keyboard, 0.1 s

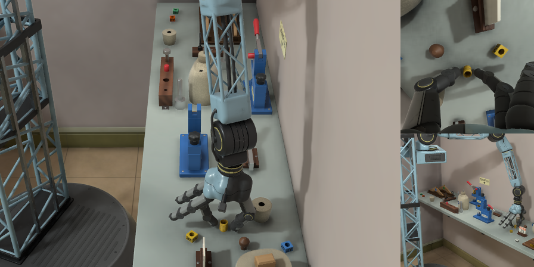R 70 1106 1079, -4 100 1, -97 -4 24, 30, tips 0 -28 176, 30 123 158, 0 25 178, -30 124 158. Base. Camera 1136, 1 61 79, 100 -1 0

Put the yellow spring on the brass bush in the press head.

> x3 thumb 0 2 0 index 0 -1 1 middle 0 -3 0
